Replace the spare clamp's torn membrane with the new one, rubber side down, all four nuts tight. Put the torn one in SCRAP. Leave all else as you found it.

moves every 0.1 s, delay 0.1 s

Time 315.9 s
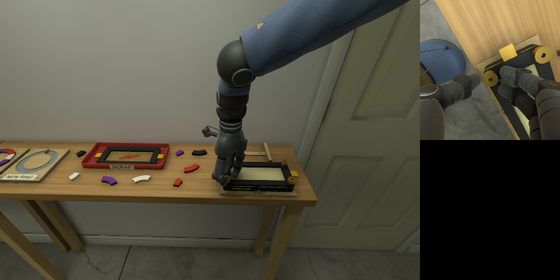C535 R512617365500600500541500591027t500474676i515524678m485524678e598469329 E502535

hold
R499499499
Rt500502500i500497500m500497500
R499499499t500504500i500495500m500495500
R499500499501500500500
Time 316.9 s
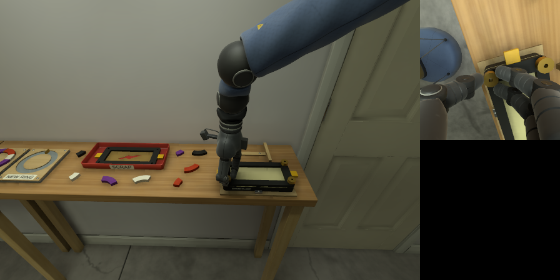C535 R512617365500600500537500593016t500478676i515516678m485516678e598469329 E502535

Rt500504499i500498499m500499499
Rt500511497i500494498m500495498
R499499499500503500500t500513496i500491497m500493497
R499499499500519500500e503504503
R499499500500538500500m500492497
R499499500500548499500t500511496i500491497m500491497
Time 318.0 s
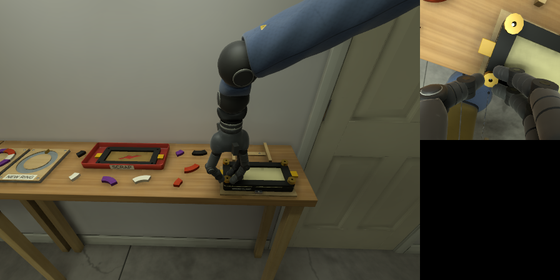C535 R512618365500600500600500508011t500480676i515514678m485514678e603476333 E502535

R500499499500550499500e508511505
R500499499500550499500
R500499499500550499500e506510505
R500499499500550499500
R500499499500550499500e506511505
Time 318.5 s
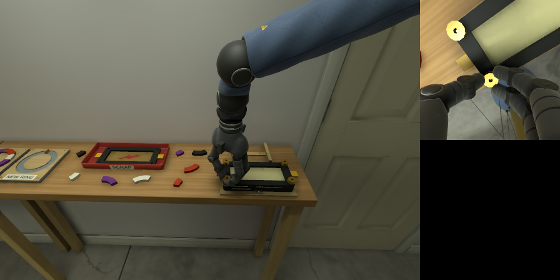C535 R512618365500600500559500419011t500481676i515514678m485514678e606481335 E502535

R500499499500550499500
R499498499500550500500e506510504
R500499499500549500500
R499499499500548499500
R499498499500548499500e504510504
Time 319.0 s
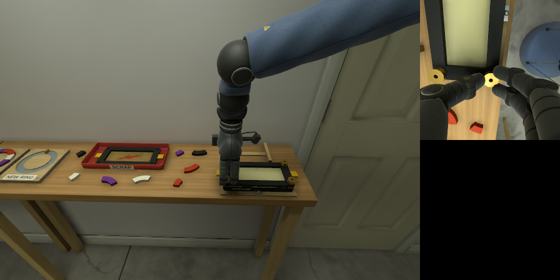C535 R512618365500600500480500402011t500481676i515514678m485514678e609487338 E502535

R499499499500547500500
R499499498500548500500e506509503
R499498499500548500500
R499499499500548500500t500512495i500491496m500489496
R499499499500548500500t500511496i500492497m500490496e504511504
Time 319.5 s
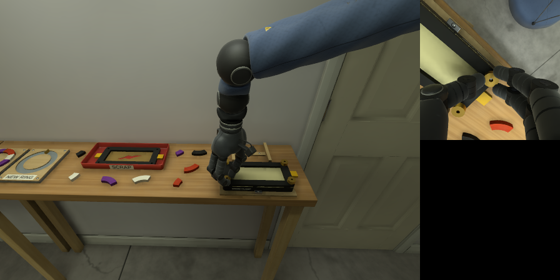C535 R512618365500600501412500453011t500481676i515514678m485515678e612491339 E502535

R499499499499539500500t500513494i500490496m500488495
R498499499500521500500t500515494m500486494
Rm500484494
R498499501i500493497
hold
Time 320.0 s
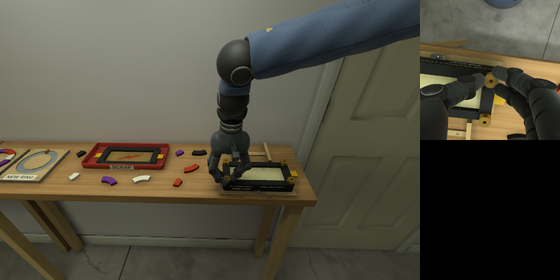C535 R512618365500600500400500496010t500481676i515512677m485517678e612493340 E502535

Rt500508497i500496499m500491497
R498498501t500501500i500499500m500499500
Rt500499500i500501500m500501500
R498497501t500498500i500503500m500503500
R499493501t500497499i500504499m500503499
R499485501t500493500i500511500m500508500
R499482502500491500500t500492500i500515500m500508500e501489493
R499484506500473500500t500495501i500511501e498487493
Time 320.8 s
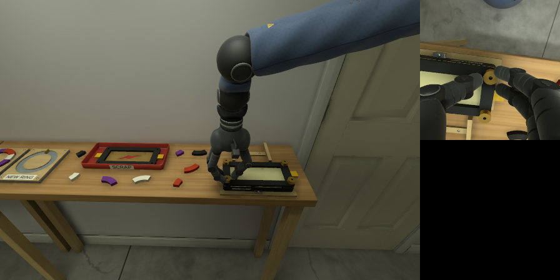C535 R512614365500600500400500495024t500475676i515519677m485523678e612490338 E502535

R499490511500460500500e495491496
R499495517500456500500e494493498
R500498520500456500500e493495500
R500499521500456500500e493495500
R500499521501456500500e492494500
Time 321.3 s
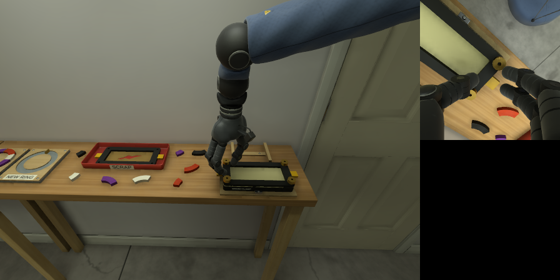C535 R513610374500600500429500429034t500471677i515527678m485527678e609485337 E502535

R499498521501456500500e491494500
R499498521501457500500e490494501
R499502518501456500500e490495501
R499506514501454501500e490495501
R499509508500466500500
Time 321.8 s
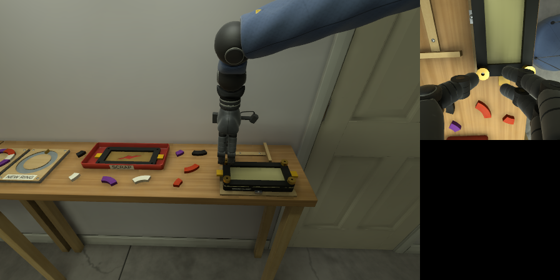C535 R513611385500600500504500400034t500471677i515527678m485527678e603481337 E502535

R499511503501485500500
R499511500501497500500
R499508499
R499504498
hold
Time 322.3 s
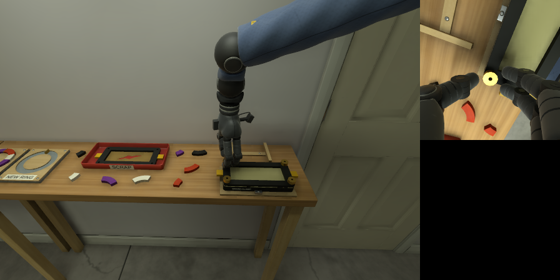C535 R513617386500600500526500403034t500471677i515527678m485527678e601483339 E502535

hold
R498500500t500502500i500498500m500497500
Rt500505500i500495500m500494500
R499500500t500505500
Rt500505500i500495500m500494500
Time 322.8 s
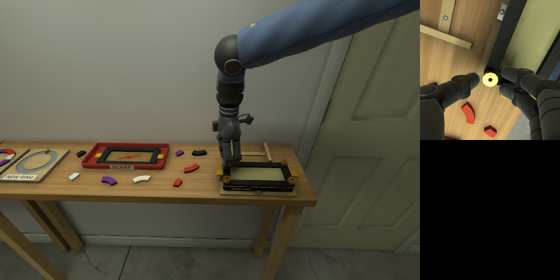C535 R513618387500600500525500403028t500474677i515525678m485524679e601484339 E502535

Rt500505500i500495500m500494500
Rt500505500i500495500m500494500
Rt500505500i500495500m500494500
Rt500500499i500495500m500494500
Rt500499499i500495500m500498499
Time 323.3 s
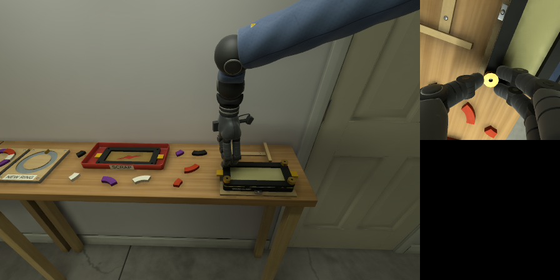C535 R513618387500600500525500403015t500480677i515518678m485516679e601484339 E502535

R499499498500503500500i500495500m500499499
R499499499500520500500t500505499i500498499m500496498
R499499500500538500500t500511497i500496498m500492498e506512505
R499499500499547500500t500515495i500493496m500488496
R499499499499549499500t500515494i500490495m500487495
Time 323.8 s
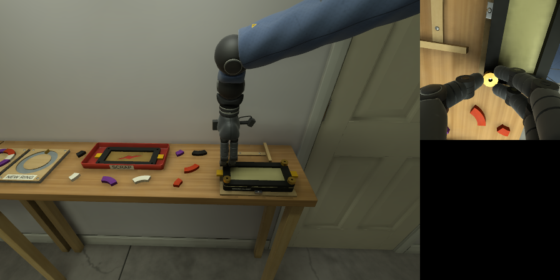C535 R513617387500600500488500401013t500480676i515516678m485515678e604487340 E502535

R499499498500550499500t500516493i500488495m500486494e507514506
R499499498500549499500t500515494i500491496m500487495
R499499498500549500500i500490496e506514505
R499499499500549500500t500516493m500486494
R498499499500548500500m500486495
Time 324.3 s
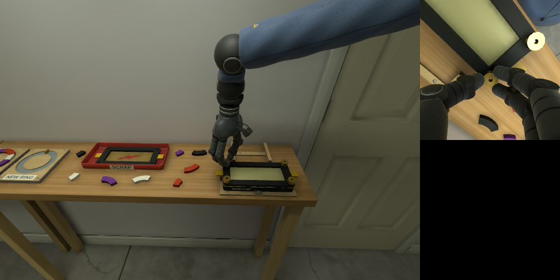C535 R513617386500600500415500448011t500480676i515513677m485514678e607494343 E502535

R498499500500533500500i500492497e503510504
R498500500499514500500t500514494i500495498m500488495
Rt500513496i500496499
Rt500510497i500498500m500489496
Rt500506498i500501500m500493497
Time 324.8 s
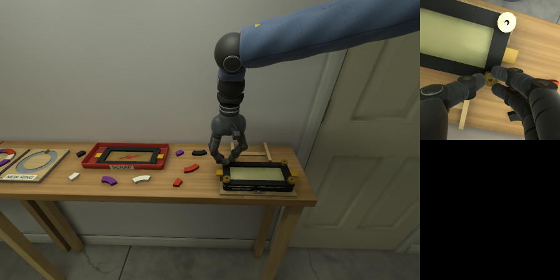C535 R513617387500600500401500484008t500482676i515511676m485513678e608496344 E502535

Rt500503499i500500499m500497499
Rt500500499i500500499m500501500
R498500499t500499499i500502500m500502500
R498499499501499500500t500498500i500503501m500503500
R499499499501487500500t500497500i500505501m500504500
R499499499500471500500t500493501i500511502m500509500
R499499499500463500500t500491501i500513502e496492498
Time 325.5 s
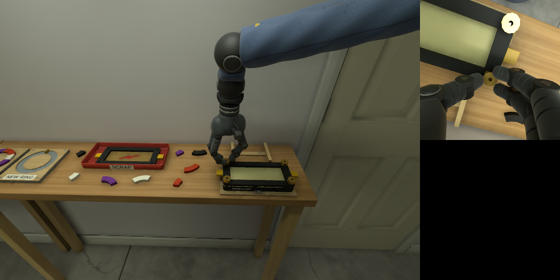C535 R513617386500600500406500465018t500477676i515516676m485519678e608495343 E502535

R499499499500461500500t500495501
R499499499500461500500t500500501i500504501
R499499500500462500500e496492497
R499498500501474500500t500502500
hold
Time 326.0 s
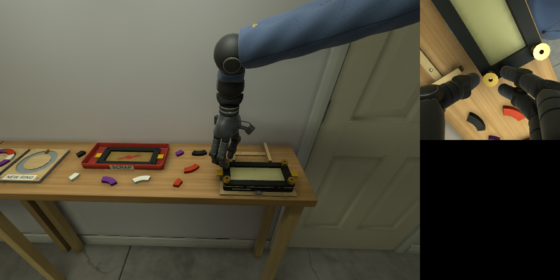C535 R513617387500600500447500415028t500474677i515525678m485524678e605490341 E502535

R499499498500498500500
hold
hold
R499501499t500503500i500498500m500497500
R499502499t500505500i500495500m500495500
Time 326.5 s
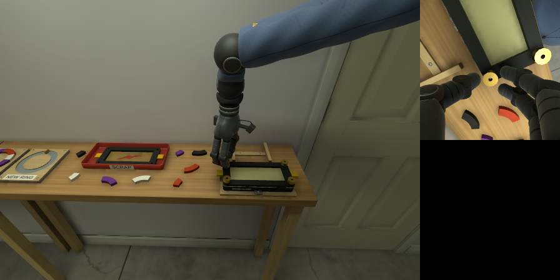C535 R513617387500600500449500414027t500474677i515524678m485524678e605490341 E502535

Rt500505500m500495500
Rt500505500i500495500m500495500
Rt500501500i500495500m500495500
Rt500499500i500495500m500495500
R499499499t500499500i500495500m500494500
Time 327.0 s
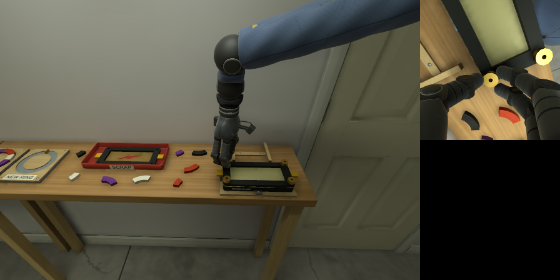C535 R513618387500600500449500414016t500478677i515517678m485516678e605490342 E502535

Ri500495500m500494500
Rt500501500i500499500m500499500
R499499499500503500500t500507498i500496498m500495498
R499499500500520500500t500514495i500491496m500491496
R500499500500539500500t500518493i500488495m500487494e506511504
R499499499500547500500t500516493
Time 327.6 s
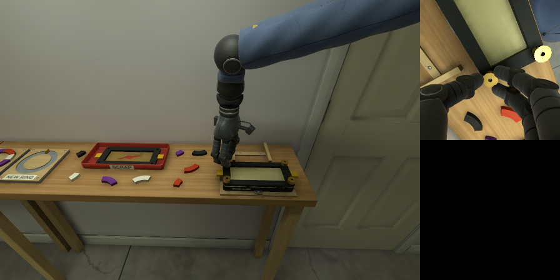C535 R513618387500600500433500426012t500480677i515514678m485514678e606492342 E502535

R499499499500549499500e506513505
R498499499500540500500m500485494
R498498501500522500500i500492496m500484493
hold
hold
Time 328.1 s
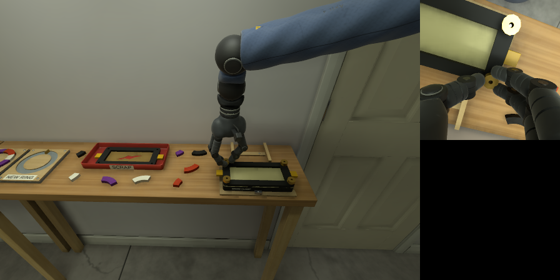C535 R513618386500600500402500481010t500481676i515511677m485516679e608497344 E502535

Rt500511496i500495498m500486495
R497497501t500504498i500498499m500495498
R497496501t500499500i500501500m500501500
R498494501t500498500i500502500m500502500
R498488501t500498500i500503500m500504500
R498479500500499500500t500497500i500503500m500505500
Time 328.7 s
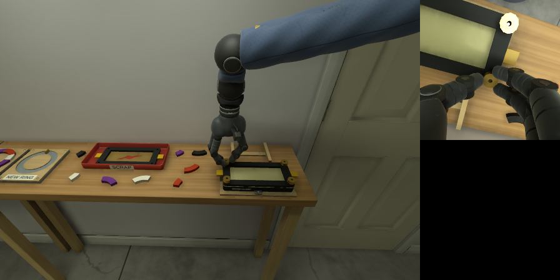C535 R513617386500600500402500481015t500478676i515514677m485517679e608496343 E502535

R499467496500493500500t500489500i500514500m500513499e500481488
R499457492501484500500t500481501i500523501m500519500e501473483
R499451486501469500500t500476501i500528501m500524500e501468479
R498450481500456500500t500484500m500518500e500465476
R498454478499451500500e500467475
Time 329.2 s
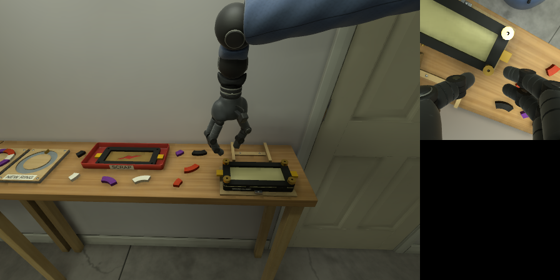C535 R513597383499600501414500450059t500457677i515538678m485539679e609480333 E502535

R498460479500452500500e500470476
R499470483500461500500e500478481
R499480488499473500500e499486488
R499490494499486500500e499495495
R498497498500495500500
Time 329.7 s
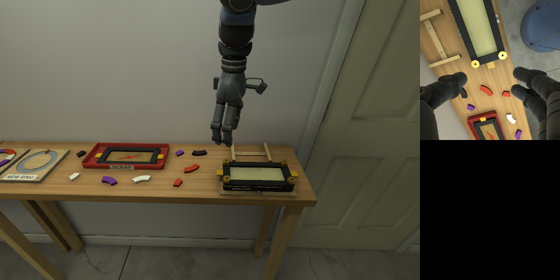C535 R513581375499600500466500406070t500453677i515545678m485546678e609469324 E502535

hold
hold
R510505501500498499500t500503500i500497500m500497500
R522512503500496500500t500512500i500488500m500488500
R535520506500496500500t500512500m500488500
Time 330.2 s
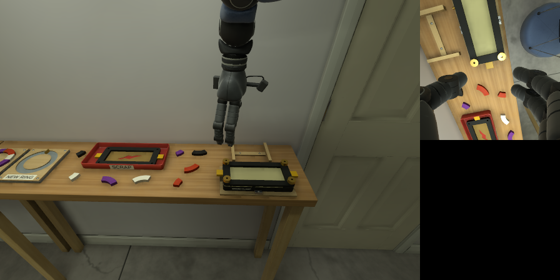C535 R517583375500600500471500404064t500456677i515542678m485543678e613471323 E502535

R543525508500496500500t500512500i500488500m500488500e531517496
R547528509500496500500t500503499i500498499m500497499e532518494
R546527508500495500500t500512497i500490498m500490498e532519493
R545527508501495500500t500505500i500495500m500495500e532520493
R545526508501495499500t500510498i500492499m500492499e530520493
